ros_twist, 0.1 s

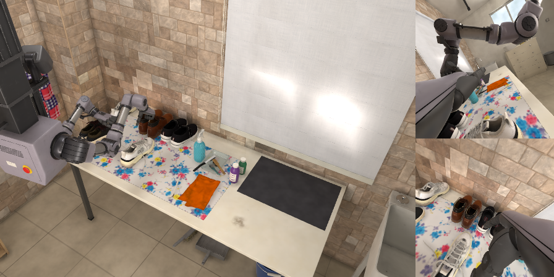R 666 -183 1054, -12 24 -96, 96 -20 -17, 72, tips 15 -12 123, 26 105 125, 5 44 74, -11 40 66, -27 38 59. L 551 -2 997, -16 -44 -88, -6 90 -43, 28, tips 56 -104 74, 30 -140 101, 5 -153 102, -20 -145 97, -44 -122 85. Base. Camera -801 -1124 2333, 73 25 -64, 35 -94 2

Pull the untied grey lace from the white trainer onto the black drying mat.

right_twist: {linear: {x: -0.001, y: 0.000, z: -0.087}, angular: {x: 0.00, y: 0.00, z: 0.00}}
right_gripper: {position: 0.072}
right_thumb: {thumb_x: 0.000, thumb_y: 0.000, thumb_z: 0.000}
right_index: {index_x: 0.000, index_y: 0.000, index_z: 0.000}
right_middle: {middle_x: 0.000, middle_y: 0.000, middle_z: 0.000}
right_ring: {ring_x: 0.000, ring_y: 0.000, ring_z: 0.000}
right_little: {little_x: 0.000, little_y: 0.000, little_z: 0.000}
left_twist: {linear: {x: -0.001, y: 0.000, z: -0.088}, angular: {x: 0.00, y: 0.00, z: 0.00}}
left_gripper: {position: 0.028}
left_thumb: {thumb_x: 0.000, thumb_y: 0.000, thumb_z: 0.000}
left_index: {index_x: 0.000, index_y: 0.000, index_z: 0.000}
left_middle: {middle_x: 0.000, middle_y: 0.000, middle_z: 0.000}
left_ring: {ring_x: 0.000, ring_y: 0.000, ring_z: 0.000}
left_little: {little_x: 0.000, little_y: 0.000, little_z: 0.000}
cmd_vel: {linear: {x: 0.000, y: 0.000}, angular: {z: 0.00}}
